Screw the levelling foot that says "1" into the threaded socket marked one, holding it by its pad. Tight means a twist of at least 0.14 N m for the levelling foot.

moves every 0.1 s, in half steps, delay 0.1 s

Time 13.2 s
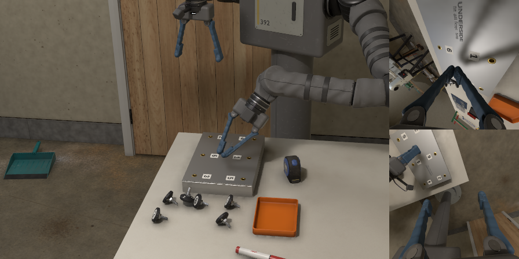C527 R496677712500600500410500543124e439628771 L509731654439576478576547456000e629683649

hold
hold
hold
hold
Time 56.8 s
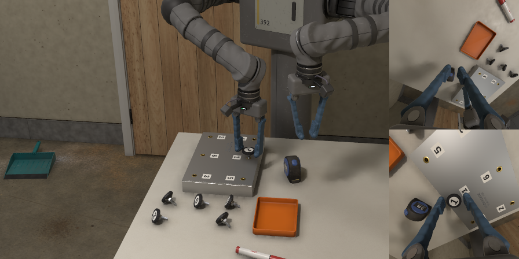C527 R529732660499600500415500553049e481639722 L564699618500600500401500486018e643630644

hold
hold
hold
R500500500500498500500
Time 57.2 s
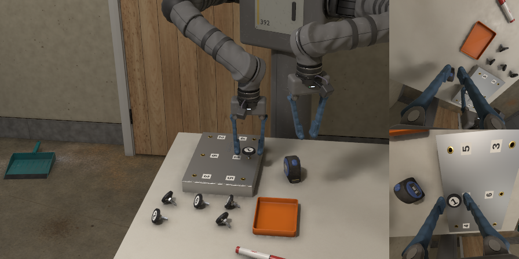C527 R529732660499600499401500512049e481637722 L564699618500600500401500486018e643630644

hold
hold
R500500500500510500482
R500500500500526500500
R500500500500562500500
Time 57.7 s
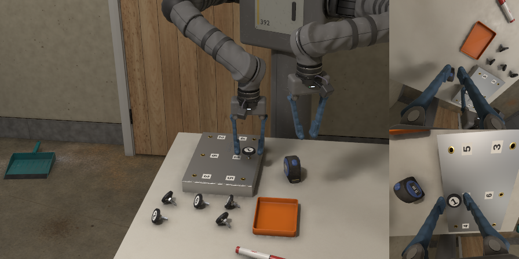C527 R529732660499600499401500512049e481637722 L564699618500600500401500486018e643630644

R500500500500598500500
R500500500500624500500
R500500500500636500500
R500500500500640500500e494522501
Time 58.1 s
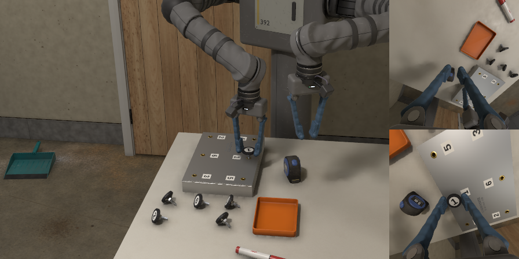C527 R529732660499600499415500553038e481639722 L564699618500600500401500486018e643630644

R500500500500642500490
R500500500500644500500
R500500500500644500500
R500500500500644500500
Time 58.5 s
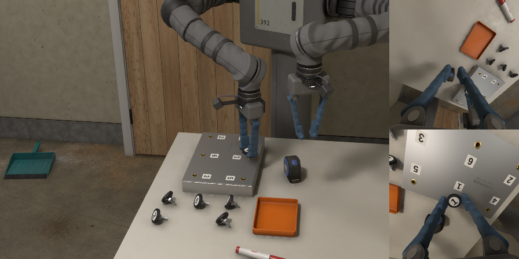C527 R529732660499600500477500597038e480642722 L564699618500600500401500486018e643630644

R500500500500642500500
R500500500500642500500
R500500500500644500500
R500500500500644500500
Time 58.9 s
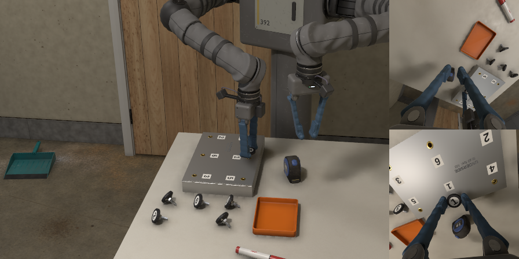C527 R529732660499600501544500590038e480645723 L564699618500600500401500486018e643630644

R500500500500644500500e492532507
R500500500500642500500
R500500500500644500500
R500500500500644500500
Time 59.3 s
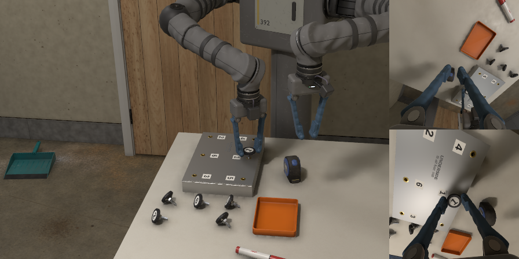C527 R529732660500600501597500522038e479649723 L564699618500600500401500486018e643630644

R500500500500644500500
R500500500500642500500
R500500500500642500500
R500500500500644500500e498538508
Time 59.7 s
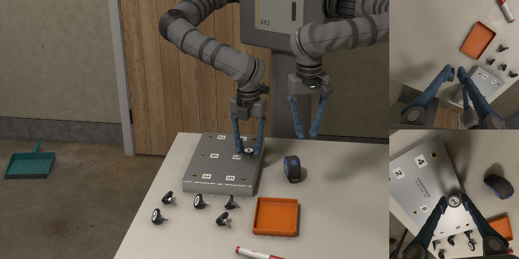C527 R529732660501600500584500446038e478654724 L564699618500600500401500486018e643630644

R500500500500644500500e500540507
R500500500500644500500e502540508
R500500500500644500500e502540508
R500500500500644500500
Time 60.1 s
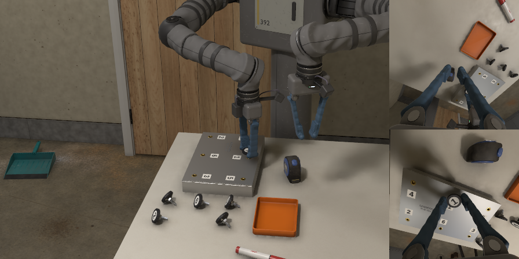C527 R530732660501600500531500405038e478660725 L564699618500600500401500486018e643630644

R500500500500644500500
R500500500500642500500
R500500500500636500500
R500500500499600498500
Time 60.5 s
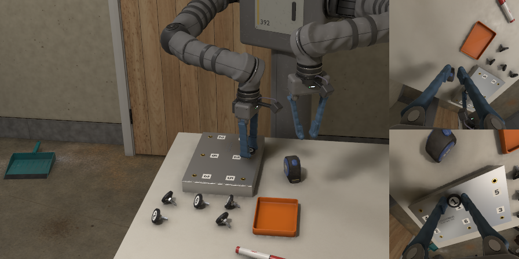C527 R530732660500600499446499416038e479666726 L564699618500600500401500486018e643630644

hold
hold
R498500501500508500500
hold
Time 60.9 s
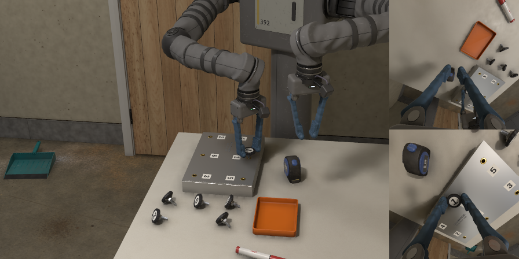C527 R529732660500600499416499446038e479669727 L564699618500600500401500486018e643630644

hold
R500500500500490500511
R500500500500474500500
R500500500500436500500
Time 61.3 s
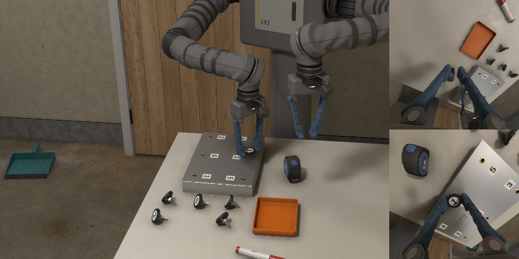C527 R529732660500600499415500447038e479669727 L564699618500600500401500486018e643630644

R500500500500398500500
R500500500500370500500
R500500500500358500500
R500500500500354500500
